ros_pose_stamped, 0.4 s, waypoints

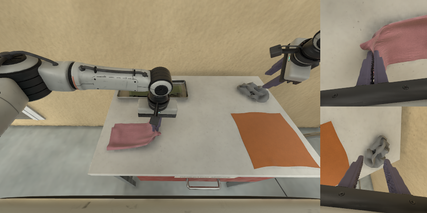R 553 -454 992, 44 -23 -87, 82 -28 49, 50. L 399 21 853, 0 8 -100, -3 100 8, 3. Base. Head 0 52. Camera 145 0 1328, 62 0 -79, 0 -100 0
right_pose: {position: {x: 0.5533, y: -0.4543, z: 0.9921}, orientation: {x: 0.793, y: 0.553, z: 0.120, w: 0.229}}
right_gripper: {position: 0.0500}
left_pose: {position: {x: 0.3992, y: 0.0211, z: 0.8527}, orientation: {x: 0.015, y: -0.999, z: -0.041, w: 0.000}}
left_gripper: {position: 0.0032}
base: {forward: 0.0000, left: 0.0000, turn_left: 0.000}
head: {pan: 0.002, tilt: 0.907}

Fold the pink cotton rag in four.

right_pose: {position: {x: 0.5532, y: -0.4544, z: 0.9920}, orientation: {x: 0.793, y: 0.553, z: 0.119, w: 0.229}}
left_pose: {position: {x: 0.3980, y: 0.0259, z: 0.8671}, orientation: {x: 0.015, y: -0.999, z: -0.034, w: 0.000}}
left_gripper: {position: 0.0000}
head: {pan: 0.002, tilt: 0.908}
